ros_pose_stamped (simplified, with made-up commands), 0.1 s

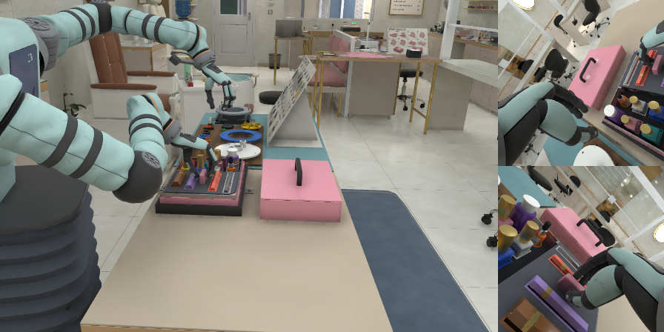R 435 119 72, 18 0 -98, 96 -21 17, 19, tips 13 23 105, 18 55 105, 3 55 105. L 502 298 196, -1 0 -100, -77 64 0, 24, tips 13 -20 104, 18 -57 105, 4 -58 105. Base. Camera 331 -881 466, 20 91 -35, 98 -21 2
right_pose: {position: {x: 0.4355, y: 0.1188, z: 0.0724}, orientation: {x: 0.774, y: 0.627, z: 0.068, w: 0.057}}
right_gripper: {position: 0.0190}
right_thumb: {thumb_x: 0.0128, thumb_y: 0.0234, thumb_z: 0.1046}
right_index: {index_x: 0.0180, index_y: 0.0553, index_z: 0.1051}
right_middle: {middle_x: 0.0034, middle_y: 0.0548, middle_z: 0.1053}
left_pose: {position: {x: 0.5020, y: 0.2977, z: 0.1956}, orientation: {x: 0.427, y: -0.904, z: -0.001, w: 0.002}}
left_gripper: {position: 0.0245}
left_thumb: {thumb_x: 0.0129, thumb_y: -0.0205, thumb_z: 0.1044}
left_index: {index_x: 0.0175, index_y: -0.0574, index_z: 0.1049}
left_middle: {middle_x: 0.0035, middle_y: -0.0577, middle_z: 0.1052}
base: {forward: 0.0000, left: 0.0000, turn_left: 0.000}

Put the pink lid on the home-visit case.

right_pose: {position: {x: 0.4351, y: 0.1183, z: 0.0792}, orientation: {x: 0.774, y: 0.627, z: 0.068, w: 0.057}}
right_gripper: {position: 0.0193}
right_thumb: {thumb_x: 0.0127, thumb_y: 0.0236, thumb_z: 0.1045}
right_index: {index_x: 0.0177, index_y: 0.0558, index_z: 0.1055}
right_middle: {middle_x: 0.0034, middle_y: 0.0547, middle_z: 0.1053}
left_pose: {position: {x: 0.5194, y: 0.2766, z: 0.2045}, orientation: {x: 0.446, y: -0.895, z: -0.001, w: 0.003}}
left_thumb: {thumb_x: 0.0130, thumb_y: -0.0203, thumb_z: 0.1045}
left_index: {index_x: 0.0175, index_y: -0.0575, index_z: 0.1049}
left_middle: {middle_x: 0.0036, middle_y: -0.0579, middle_z: 0.1052}
base: {forward: 0.0001, left: 0.0000, turn_left: 0.000}
